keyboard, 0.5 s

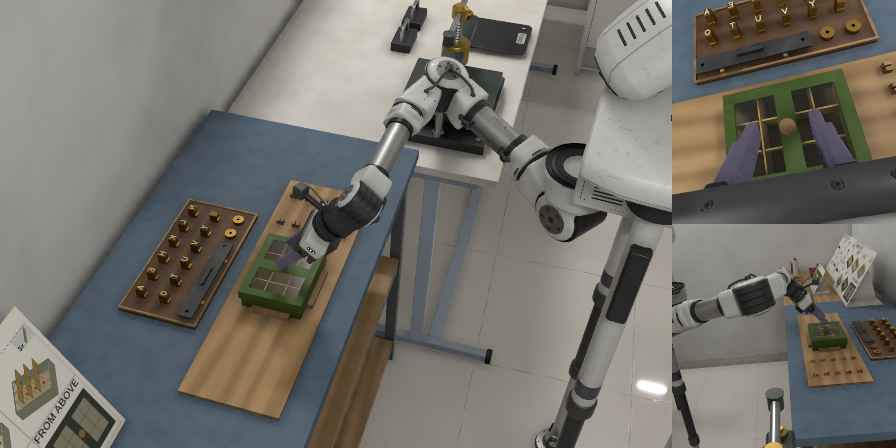R -94 1208 1168, -62 76 20, 30 0 95, 50. Camera 1314, 0 70 72, 100 0 0

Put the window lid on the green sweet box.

> d38 r57 s12
